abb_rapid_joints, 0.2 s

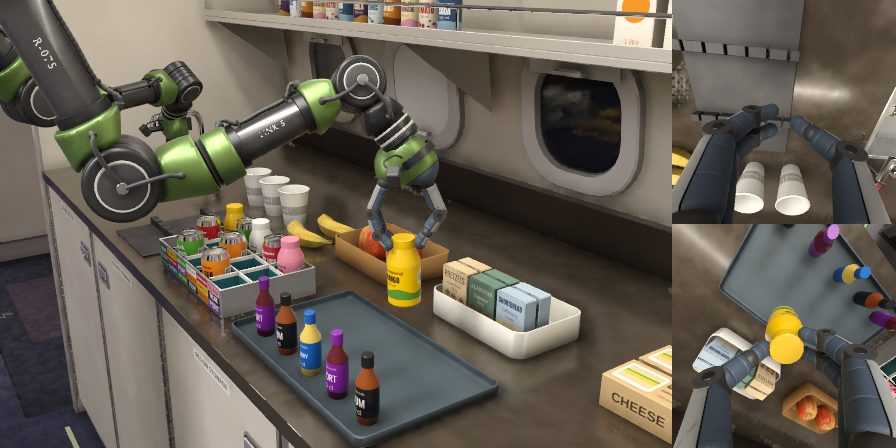R joints 25 15 99 -19 -78 -153, 546 -472 207, 0 0 -100, -59 81 0, 27, tips 0 -22 145, 12 23 146, -12 23 146. L joints 9 27 68 -38 -82 -107, 637 373 127, 0 0 -100, 16 99 0, 12, tips 0 15 145, 12 -14 147, -12 -14 146. Torso joints 836. Base. Camera -192 -1174 579, 62 72 -32, 76 -66 -1
T_ROB_R: MoveAbsJ [24.7,15.2,99.0,-18.8,-78.2,-153.0], vmax, fine, tool0;
T_ROB_R: g_MoveTo 27.2;
T_ROB_R: Set_thumb [0.0,-21.7,144.5];
T_ROB_R: Set_index [11.5,22.8,146.3];
T_ROB_R: Set_middle [-11.5,22.5,146.1];
T_ROB_L: MoveAbsJ [8.6,27.0,67.7,-38.2,-82.3,-106.8], vmax, fine, tool0;
T_ROB_L: g_MoveTo 11.9;
T_ROB_L: Set_thumb [0.0,15.2,145.1];
T_ROB_L: Set_index [11.5,-13.9,146.5];
T_ROB_L: Set_middle [-11.5,-13.7,146.1];
Set_torso [836.4];
Set_base [0.0,0.0,0.0];

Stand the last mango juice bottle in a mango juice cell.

T_ROB_R: MoveAbsJ [16.1,11.5,105.2,-23.1,-83.8,-146.5], vmax, fine, tool0;
T_ROB_R: g_MoveTo 12.6;
T_ROB_R: Set_thumb [0.0,-7.4,139.6];
T_ROB_R: Set_index [11.5,10.5,142.5];
T_ROB_R: Set_middle [-11.5,10.3,142.3];
T_ROB_L: MoveAbsJ [8.6,27.0,67.8,-38.2,-82.3,-106.8], vmax, fine, tool0;
T_ROB_L: g_MoveTo 12.1;
T_ROB_L: Set_thumb [0.0,14.8,145.1];
T_ROB_L: Set_index [11.5,-14.0,146.5];
T_ROB_L: Set_middle [-11.5,-13.8,146.1];
Set_base [0.0,-0.1,0.0];
